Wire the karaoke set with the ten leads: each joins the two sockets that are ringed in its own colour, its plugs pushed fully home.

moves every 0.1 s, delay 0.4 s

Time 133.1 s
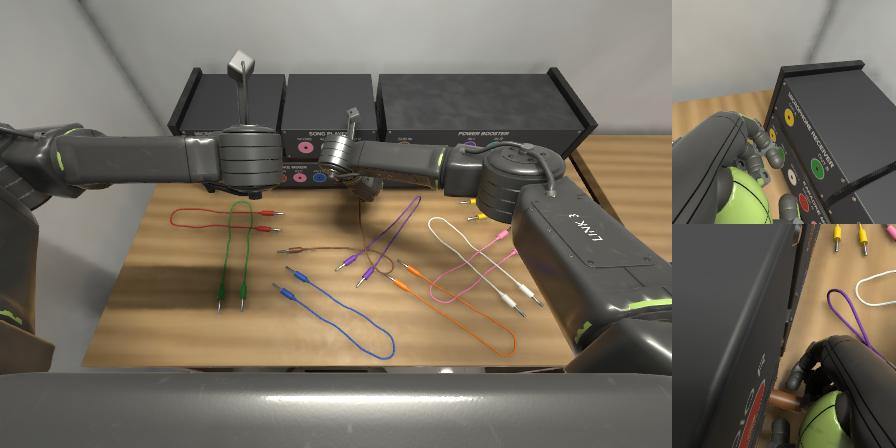C559 R513646371472585545594534493015t516526606i517569608m506544569r490541561l478540556e562575312 L464593349524566571597483483014t517474606i518433608m506457575r490460566l479461560e404560303 E500558

R502485452r500501501
R501488450r500501501
R501492461
R500495474
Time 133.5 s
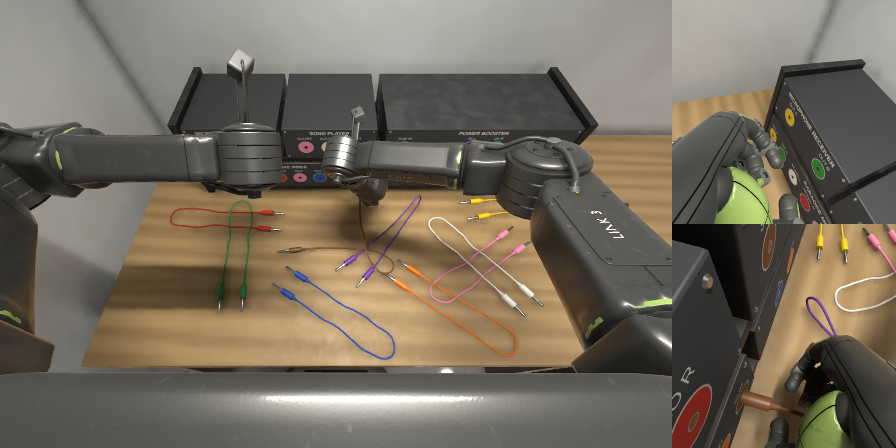C559 R515640362472585545594534494015t517526607i517568608m506544574r490539565l479539559e569573312 L464593349524566571597483483014t517474606i518433608m506457575r490460566l479461560e405560303 E500558

R500497487
hold
L501499499
hold
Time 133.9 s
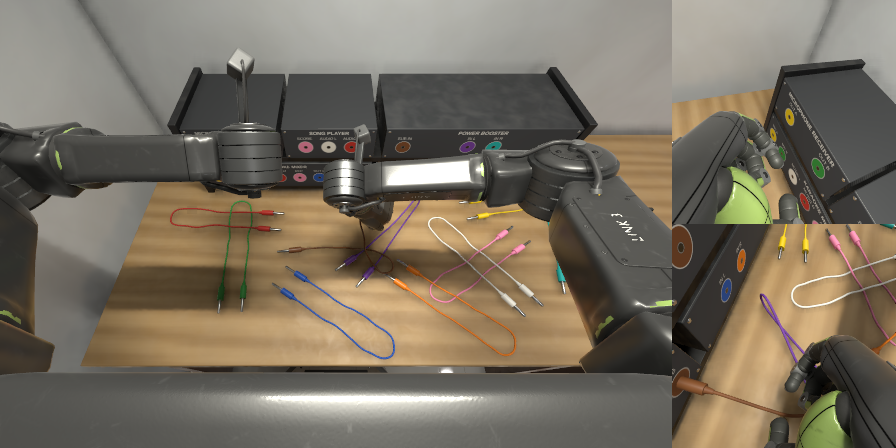C559 R515636345472584546594535494015t517526607i517568608m506544574r490540566l478539559e576573310 L464593349524566571597483483014t517474606i518433608m506457575r490460566l479461560e404560303 E500558

hold
hold
L500499498
R500500499
hold
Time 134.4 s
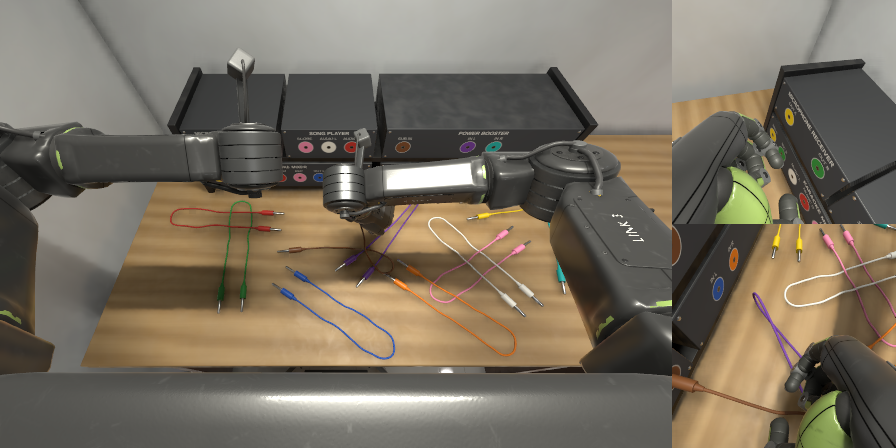C559 R515635342472585545594534493015t517526607i517568608m506544574r490540566l478539559e576573310 L464593349524566571597483483014t517474606i518433608m506457575r490460566l479461560e404560303 E500558

L500499499
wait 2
B496502500
B486508500
R500498497 B473514500
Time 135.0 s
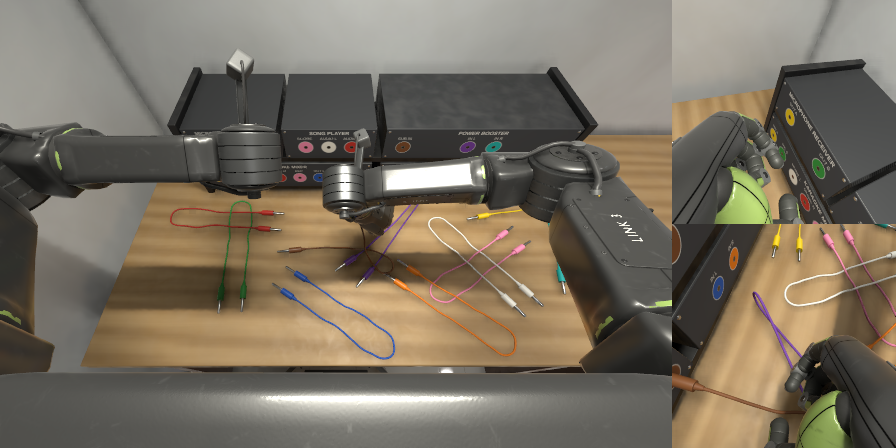C559 R515636342472585545594535493015t517526607i517568608m506544574r490540566l478539559e576573310 L464593349524566571597483483014t517474606i518433608m506457575r490460566l479461560e404560303 E500558

B462520500
B454525500
B449527500
B450527500
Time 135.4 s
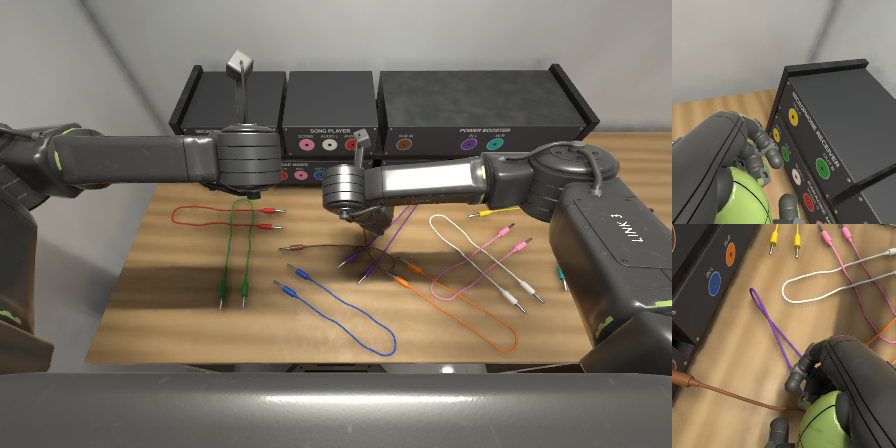C559 R515636341472585545593535493015t517526607i517568608m506544574r490540566l478539559e575573309 L463593348524567571597483484014t517474606i518433608m506457575r490460566l479461560e404560302 E500558

B455524500
B463520500
B473514500
B487507500
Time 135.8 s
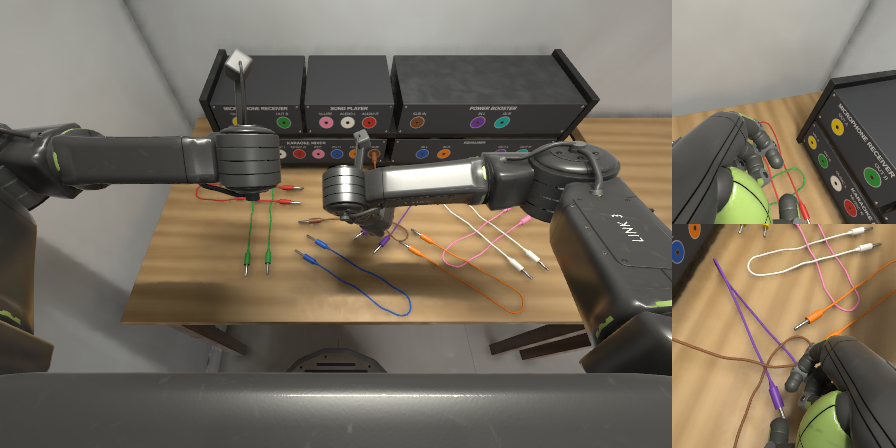C559 R515635342472585545594534494015t517526607i517568608m506544574r490540566l478539559e578573313 L464593348524566571597483483014t517474606i518433608m506457575r490460566l479461560e406560306 E500558

hold
hold
hold
hold
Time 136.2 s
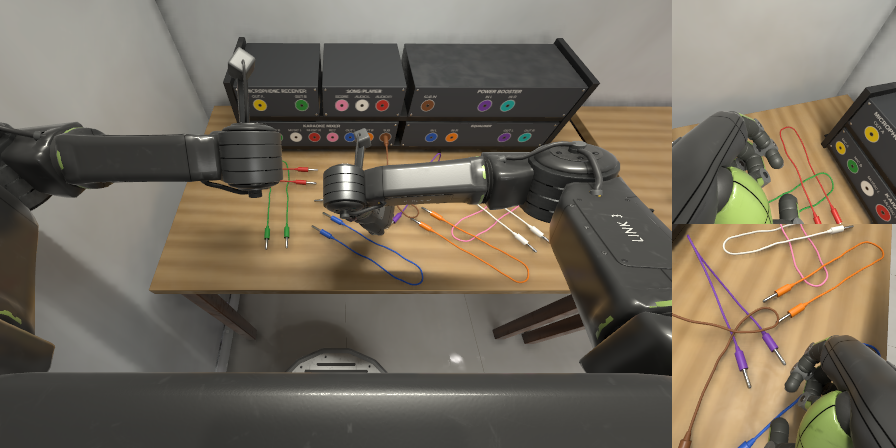C558 R516635343472585546594534493015t517526607i517568608m506544574r490540566l478539559e578573313 L464593349524566571597483483014t517474606i518433608m506457575r490460566l479461560e406560306 E500558

hold
hold
hold
hold
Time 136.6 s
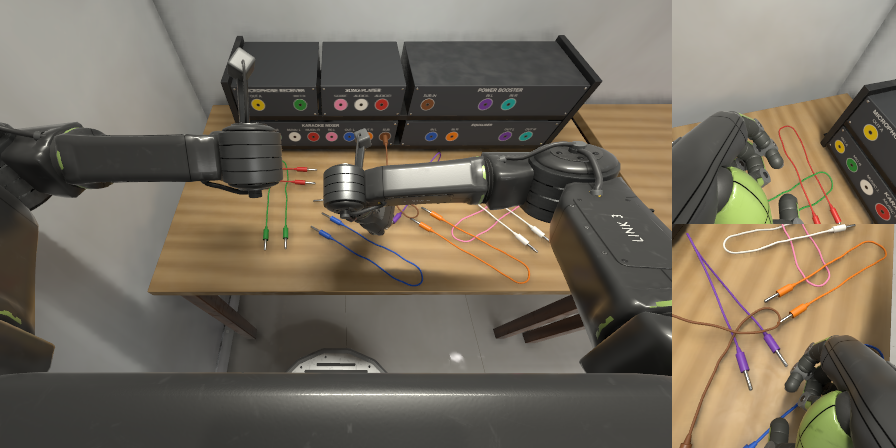C559 R515636342472585545594535493015t517526607i517568608m506544574r490540566l478539559e576573309 L464593349524567571597483483014t517474606i518433608m506457575r490460566l479461560e404560302 E500558

hold
R500499500500499500500
R499500501501496499500
R498501505501491498500
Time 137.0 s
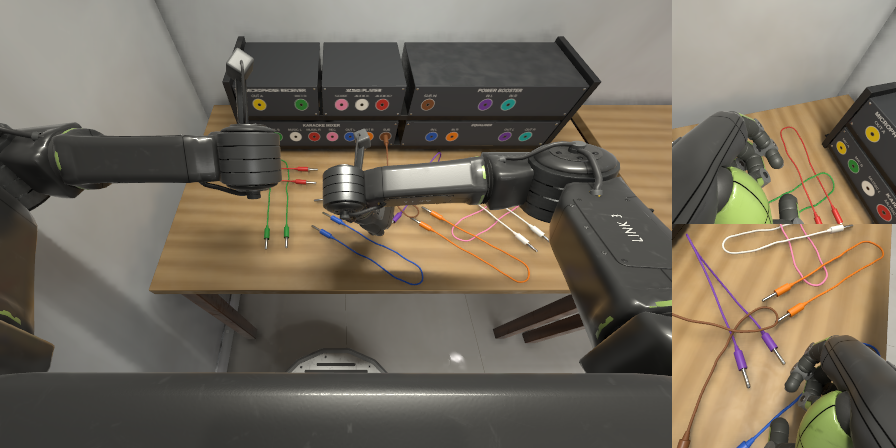C559 R515635342472585545594534493015t517526607i517568608m506544574r490540566l478539559e576573310 L464593349524566571597483483014t517474606i518433608m506457575r490460566l479461560e404560303 E500558

R496504510501483497500
R494506515502476496500
R491506517503472495500
R488504516503470495500
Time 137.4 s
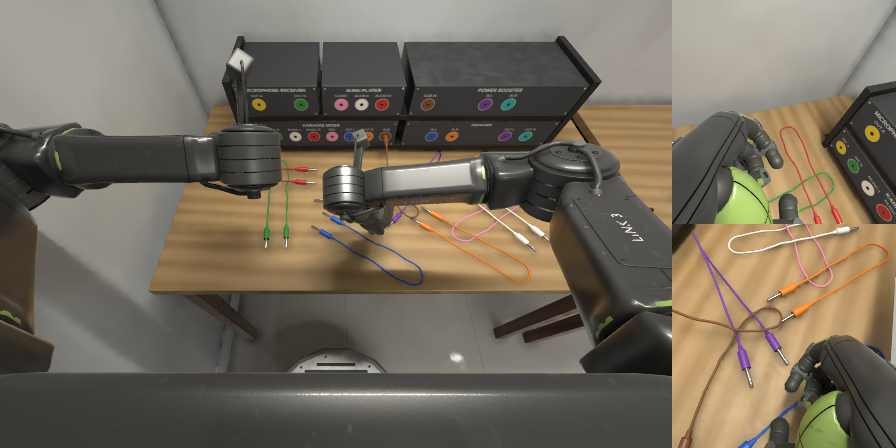C559 R515636343471585544594534498015t517526607i517568608m506544574r490540566l478539559e576573310 L464593348524566571597483483014t517474606i518433608m506457575r490460566l479461560e404560303 E500558

R485502514504469495500
R484502513505469496500
R487504514505469497500
R491507514506470498500
